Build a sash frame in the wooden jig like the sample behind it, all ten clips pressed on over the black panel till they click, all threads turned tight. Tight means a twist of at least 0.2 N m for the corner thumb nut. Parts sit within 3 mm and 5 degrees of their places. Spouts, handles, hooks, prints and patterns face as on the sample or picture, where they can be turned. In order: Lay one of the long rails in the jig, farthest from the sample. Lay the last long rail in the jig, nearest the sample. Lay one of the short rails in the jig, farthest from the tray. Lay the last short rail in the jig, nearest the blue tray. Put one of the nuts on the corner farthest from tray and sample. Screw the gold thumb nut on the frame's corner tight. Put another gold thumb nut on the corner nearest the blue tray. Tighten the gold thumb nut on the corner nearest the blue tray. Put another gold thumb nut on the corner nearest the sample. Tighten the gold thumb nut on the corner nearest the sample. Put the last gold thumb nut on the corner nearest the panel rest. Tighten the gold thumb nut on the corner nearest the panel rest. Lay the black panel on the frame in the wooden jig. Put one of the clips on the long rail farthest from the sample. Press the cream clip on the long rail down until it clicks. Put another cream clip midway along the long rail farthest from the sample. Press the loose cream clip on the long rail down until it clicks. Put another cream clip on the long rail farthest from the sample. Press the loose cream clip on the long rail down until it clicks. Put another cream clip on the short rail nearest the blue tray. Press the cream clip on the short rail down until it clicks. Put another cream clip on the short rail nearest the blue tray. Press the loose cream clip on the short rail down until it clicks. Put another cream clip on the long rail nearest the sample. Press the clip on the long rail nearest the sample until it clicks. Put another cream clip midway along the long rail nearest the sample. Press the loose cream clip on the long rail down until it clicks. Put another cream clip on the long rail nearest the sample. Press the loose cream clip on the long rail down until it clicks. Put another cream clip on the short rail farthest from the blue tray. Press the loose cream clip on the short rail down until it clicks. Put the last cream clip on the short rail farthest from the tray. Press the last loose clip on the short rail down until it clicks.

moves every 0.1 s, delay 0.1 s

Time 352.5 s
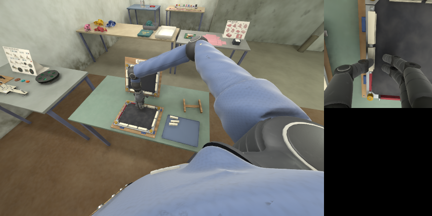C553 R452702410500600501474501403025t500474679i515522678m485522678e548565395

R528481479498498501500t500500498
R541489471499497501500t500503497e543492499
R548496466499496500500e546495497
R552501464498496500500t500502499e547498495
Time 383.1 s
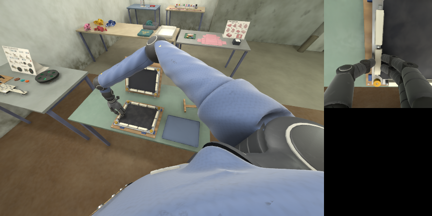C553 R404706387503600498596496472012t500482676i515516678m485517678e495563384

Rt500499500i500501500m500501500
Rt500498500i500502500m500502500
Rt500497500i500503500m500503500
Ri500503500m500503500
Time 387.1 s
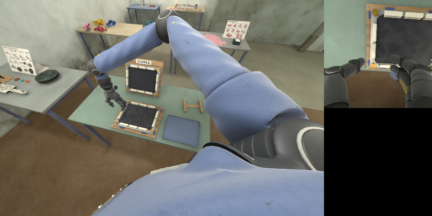C553 R410675385500600500597500475070t500453677i515545678m485545678e508541389

hold
hold
hold
hold
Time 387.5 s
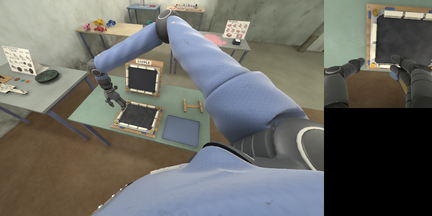C553 R410675385500600500597500475070t500453677i515545678m485545678e508541389

done
